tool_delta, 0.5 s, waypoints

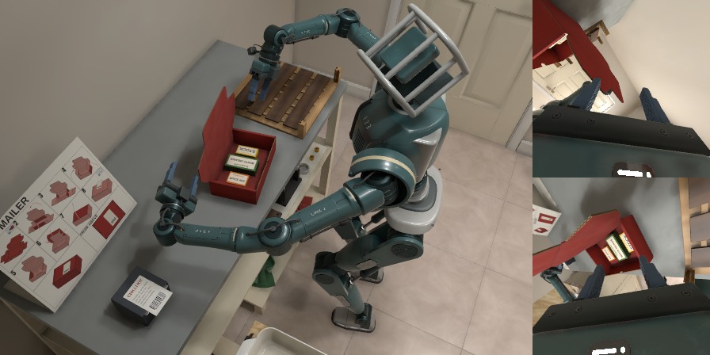R -36 1163 1248, -30 83 -47, 51 56 65, 61. L -249 1164 920, 12 2 99, -72 -69 10, 70. Base. Camera 1365, 0 79 61, 100 0 0

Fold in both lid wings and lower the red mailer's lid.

R563501470558462545507 L500500501499500500503 B500500500
